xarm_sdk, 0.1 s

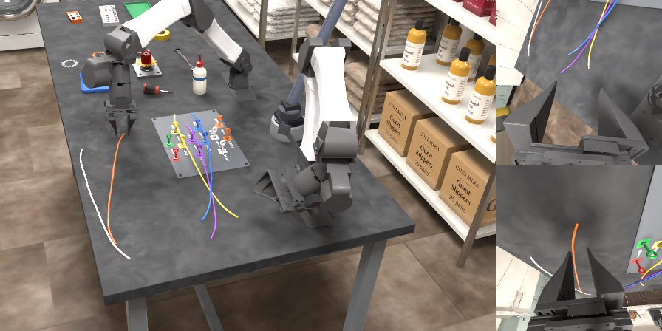R 467 -50 34, 3 31 -95, -100 6 -2, 28. L 199 367 113, 58 -31 -75, -81 -32 -49, 75. Camera 593 1332 940, -27 -76 -59, -95 30 6
right.set_servo_cartesian([466.8, -50.3, 34.0, -179.1, 18.3, -93.3])
right.set_gripper_position(318)
left.set_servo_cartesian([199.1, 367.0, 112.6, -146.8, -25.6, -84.3])
left.set_gripper_position(850)

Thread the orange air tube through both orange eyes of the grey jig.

right.set_servo_cartesian([475.9, -33.5, 33.2, -178.4, 19.4, -99.4])
right.set_gripper_position(312)
left.set_servo_cartesian([199.2, 367.1, 112.6, -146.8, -25.6, -84.3])
